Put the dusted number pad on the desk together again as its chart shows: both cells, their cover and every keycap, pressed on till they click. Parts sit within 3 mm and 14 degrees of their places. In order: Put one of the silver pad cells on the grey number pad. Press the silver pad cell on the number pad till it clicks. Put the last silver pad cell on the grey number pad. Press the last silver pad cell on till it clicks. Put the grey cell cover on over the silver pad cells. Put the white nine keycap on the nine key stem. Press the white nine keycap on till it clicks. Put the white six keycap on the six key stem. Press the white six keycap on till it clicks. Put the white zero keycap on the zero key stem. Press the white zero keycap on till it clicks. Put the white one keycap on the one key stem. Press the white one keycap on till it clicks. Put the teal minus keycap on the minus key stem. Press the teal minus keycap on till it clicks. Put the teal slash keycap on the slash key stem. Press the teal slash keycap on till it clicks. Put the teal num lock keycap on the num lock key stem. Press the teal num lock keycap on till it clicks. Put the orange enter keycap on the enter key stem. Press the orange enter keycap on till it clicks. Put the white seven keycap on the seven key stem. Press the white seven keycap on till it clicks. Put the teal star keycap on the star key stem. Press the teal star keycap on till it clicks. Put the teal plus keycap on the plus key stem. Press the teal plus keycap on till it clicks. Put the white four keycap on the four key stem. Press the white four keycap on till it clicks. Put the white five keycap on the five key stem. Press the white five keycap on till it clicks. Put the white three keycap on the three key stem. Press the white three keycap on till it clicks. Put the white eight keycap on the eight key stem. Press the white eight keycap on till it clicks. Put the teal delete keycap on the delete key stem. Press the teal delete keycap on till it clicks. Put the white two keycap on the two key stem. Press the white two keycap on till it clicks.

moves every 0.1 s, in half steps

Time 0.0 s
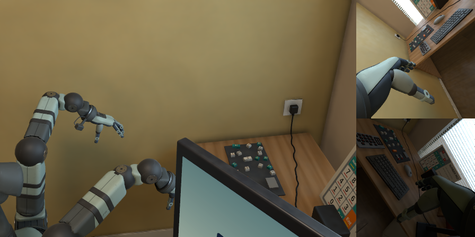C534 R494706449500600500595500532081t513490603i518589604m503590605r489590602e422671389 L424699527499600499405499468081t513510603i518411604m503411605r489410602e381661464

R500498497 L500498497
R500496497 L500496497
R498492496e502494501 L498492499e502494501
R497484498e502484501 L497484498e502484501
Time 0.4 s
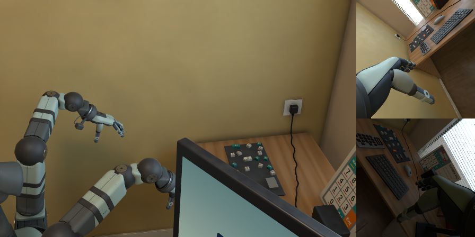C534 R494705449500600500595500532081t513490603i518589604m503590605r489590602e422671389 L424698527499600499405499468081t513510603i518411604m503411605r489410602e381661464

R497474498e502476501 L497474498e503476500
R498468499e502470501 L498466496e503470500
R500462497e502464501 L500460497e502462501
R500456497e503460502 L500456497e500458503
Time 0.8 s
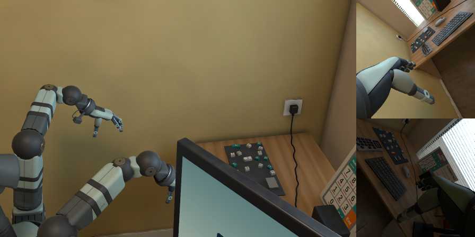C534 R494699449500600500595500532081t513490603i518589604m503590605r489590602e422665389 L424692527499600499405499468081t513510603i518411604m503411605r489410602e381655464

R500448497e502460504 L498448499e498456506
R497444498e501460506 L498444499e495456506
R497448498e502460504 L498448499e496456505
R497456498e503460502 L498454496e502458501
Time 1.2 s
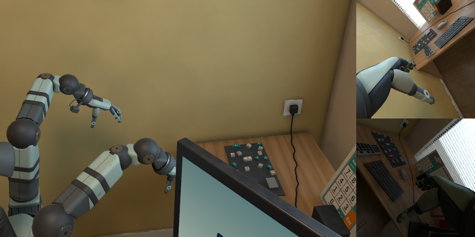C534 R494687449500600500595500532081t513490603i518589604m503590605r489590602e422656389 L424680527499600499405499468081t513510603i518411604m503411605r489410602e380645465

R500458497e502460501 L498456496e503458500
R500456497e502458501 L500456497e502458501
R500454497e502458501 L498454499e502456501
R497454498e503458502 L497454498e502456501
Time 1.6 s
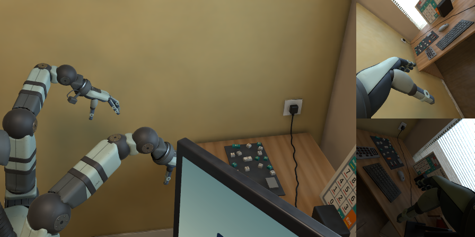C534 R494679449500600500595500532081t513490603i518589604m503590605r489590602e422647389 L424672527499600499405499468081t513510603i518411604m503411605r489410602e380636465

R497458498e503458500 L498456496e504458501
R500456497e502458501 L500454497e502458501
R500456497e502458501 L500456497e502458501
R498454496e503458502 L497454498e500456503
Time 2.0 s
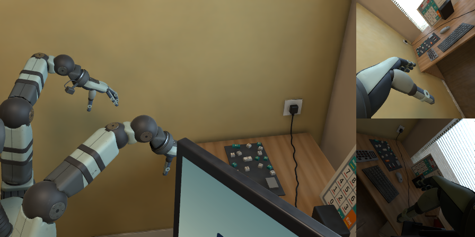C534 R494669449500600500595500532081t513490603i518589604m503590605r489590602e422637389 L424662527499600499405499468081t513510603i518411604m503411605r489410602e380627465

R497456498e503458502 L497456498e503458500
R498456496e502458501 L500456497e504458501
R500456497e503460502 L500454497e502458501
R500456497e503460502 L500454497e502458501
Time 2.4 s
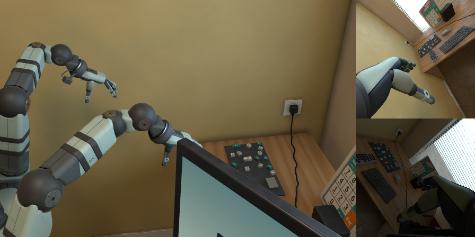C534 R495660449500600500595500532081t513490603i518589604m503590605r489590602e422628389 L424653527499600499405499468081t513510603i518411604m503411605r489410602e380618465

R497458498e502458501 L497456498e502458501
R497456498e502458501 L497456498e502458501
R498452496e503458502 L498454496e502456501
R498456496e503458502 L498456496e503456500
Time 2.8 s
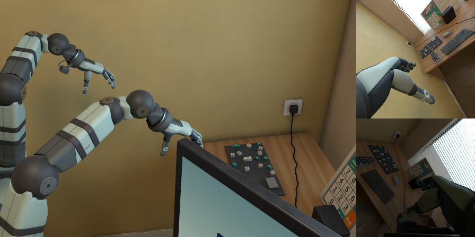C534 R494652449500600500595500532081t513490603i518589604m503590605r489590602e422619389 L424645527499600499405499468081t513510603i518411604m503411605r489410602e380609465

R498458496e503458502 L500456497e504458501
R500456497e503460502 L500454497e503458502
R498456499e503458502 L498454499e502458501
R497454498e502458501 L497454498e502456501
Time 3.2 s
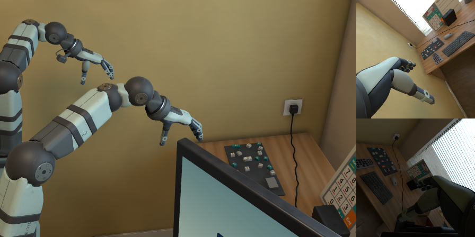C534 R495642450500600500595500532081t513490603i518589604m503590605r489590602e422610389 L424635528499600499405499468081t513510603i518411604m503411605r489410602e380599465

R498454496e502458501 L498454496e502456501
R498454496e502458501 L498454496e502458501
R498454496e503460502 L498454496e502458501
R498456496e503460502 L498454496e502458501
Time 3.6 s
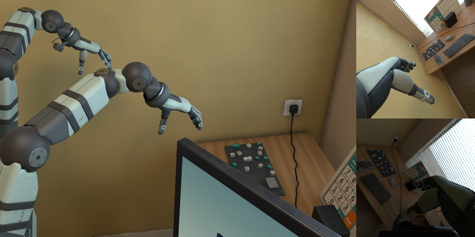C534 R494632449500600500595500532081t513490603i518589604m503590605r489590602e422601389 L424625527499600499405499468081t513510603i518411604m503411605r489410602e380590465

R497458498e503460502 L498456496e502458501
R497458498e502458501 L500458497e502458501
R498462496e503458500 L498462499e506458499
R498468496e504458498 L497468498e510460497
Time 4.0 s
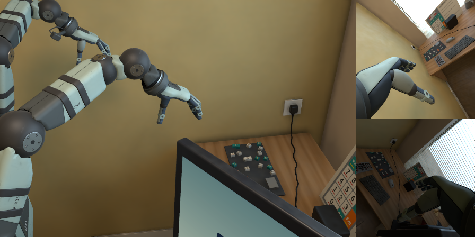C534 R494624449500600500595500532081t513490603i518589604m503590605r489590602e422591389 L424617528499600499405499468081t513510603i518411604m503411605r489410602e381581464

R498476496e503470500 L498476496e507470498
R500484497e503486502 L498484496e504484501
hold
hold
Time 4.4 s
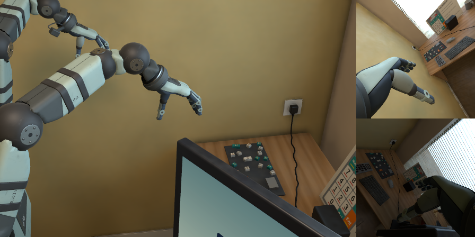C534 R495622450500600500595500532081t513490603i518589604m503590605r489590602e422587389 L424615527499600499405499468081t513510603i518411604m503411605r489410602e381577464

R498498496
hold
hold
B501501499
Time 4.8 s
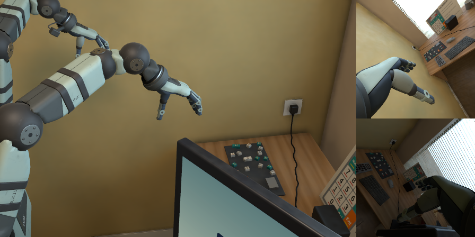C534 R495622449500600500595500532081t513490603i518589604m503590605r489590602e422587388 L424615527499600499405499468081t513510603i518411604m503411605r489410602e381577464

B506505495
B513511489
B521518482
B529524476
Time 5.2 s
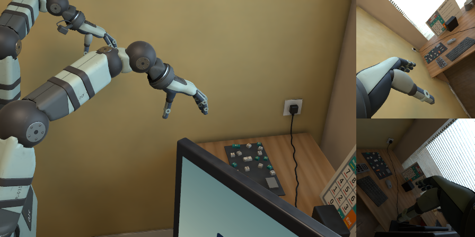C534 R500621450500600500596500528081t513490603i518589604m503590605r489590602e426587392 L433614531499600500404499472081t513510603i518411604m503411605r489410602e387577469

B536529470
B541534465
B546538461
B550541458
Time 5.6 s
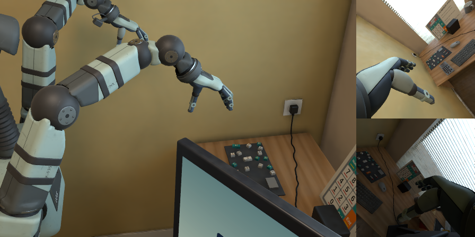C534 R515622455500600500598500520081t513490603i518589604m503590605r489590602e436587405 L455615542499600499402499480081t513510603i518411604m503411605r489410602e405577485

B553542456
B555544454
B557545453
L500498496 B556544453
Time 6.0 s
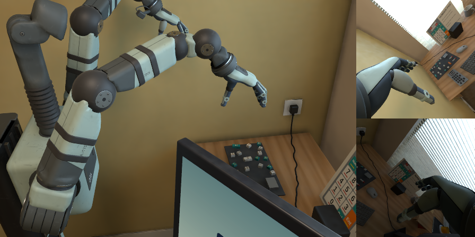C534 R541622460500600500600500505081t513490603i518589604m503590605r489590602e453587419 L494615554499600499400499495081t513510603i518411604m503411605r489410602e432577502

B554543455
B551541457
B548538460
B543535464
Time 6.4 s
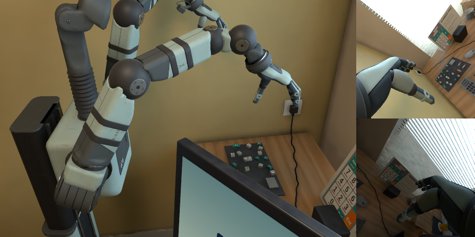C534 R562622460500600500600500493081t513490603i518589604m503590605r489590602e469587430 L527615559499600499400499507081t513510603i518411604m503411605r489410602e460577515

B537530469
B530525474
B523520480
B516514486
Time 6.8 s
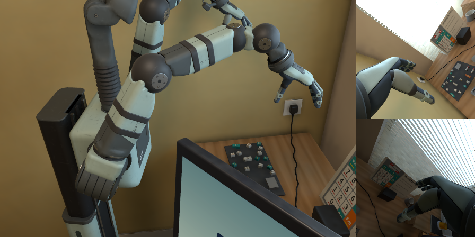C534 R574622458499600500599500486081t513490603i518589604m503590605r489590602e480587436 L547615560499600500401499514081t513510603i518411604m503411605r489410602e478577522

B508507493
hold
hold
hold
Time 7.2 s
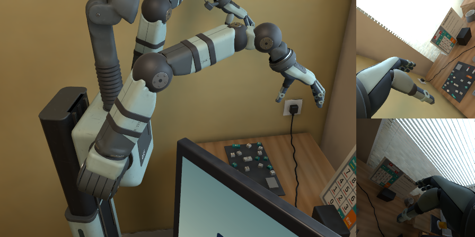C534 R574621458500600500599500485081t513490603i518589604m503590605r489590602e482587437 L548614560499600500401499515081t513510603i518411604m503411605r489410602e480577523

hold
hold
hold
hold
